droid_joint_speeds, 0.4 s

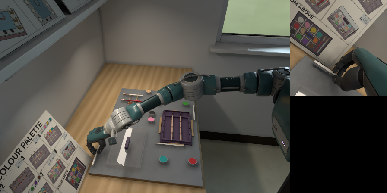R joints 80 9 -98 42 -120 42 -133, 783 -19 43, 8 0 -100, 99 6 8, 1, tips 15 38 124, 23 54 125, 6 54 125, -9 41 58, -21 40 52. Torso joints 635. Base. Camera 491 600 798, 10 -81 -57, -99 -13 1

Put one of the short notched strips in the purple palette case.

[0.02, 0.01, 0.01, 0.02, 0.01, 0.02, 0.00, 1.00, 0.000, 0.000, 0.000, 0.000, 0.000, 0.000, 0.000, 0.000, 0.000, -0.001, 0.006, -0.005, -0.002, 0.005, -0.005, 0.000, 0.000, 0.000, 0.000]
